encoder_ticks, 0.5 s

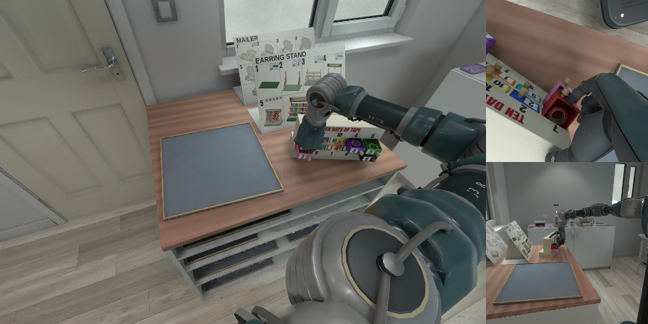R joints 98 115 -102 107 -104 76 47, 286 -620 952, 47 -61 -64, -38 51 -77, 52, tips 14 0 124, 15 91 126, 7 44 71, -10 40 63, -21 39 57. Torso joints 703. Base. Head -50 48. Camera 100 -64 1423, 43 -51 -74, -77 -64 0
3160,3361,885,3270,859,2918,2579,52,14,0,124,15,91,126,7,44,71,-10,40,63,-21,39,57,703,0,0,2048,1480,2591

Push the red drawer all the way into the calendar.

3155,3305,938,3179,973,3051,2524,40,17,9,125,15,85,126,7,44,70,-10,40,62,-21,39,57,703,0,0,2048,1480,2591
